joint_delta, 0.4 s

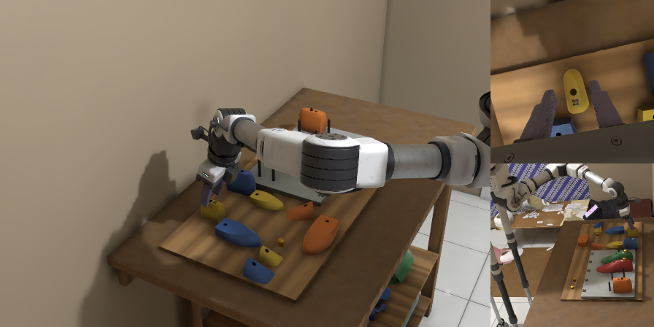R joints -50 102 105 91 90 60 -40, 859 53 78, 31 -2 -95, -6 -100 0, 42. Torso joints 631. Base. Camera 199 1065 928, 41 -74 -54, -89 -46 -4

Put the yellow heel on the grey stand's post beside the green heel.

R511468532492536471485500 B500500500
